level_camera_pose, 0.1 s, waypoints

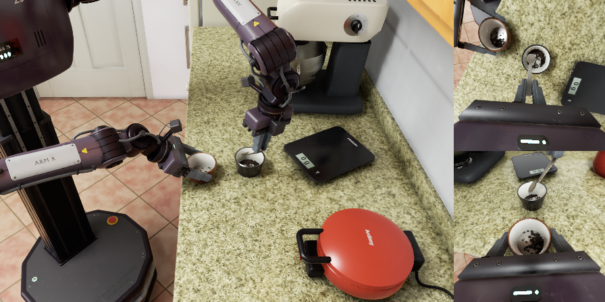R -54 727 731, 75 62 23, 30 0 -96, 83. L 95 637 711, -13 99 4, 82 8 57, 11. Camera 762, 1 68 74, 100 -2 0
R487682433575562523530500404083 L524659428487599504582508557011

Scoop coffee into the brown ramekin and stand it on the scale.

R487682432575561523529500404070 L524661428488599504582508556000
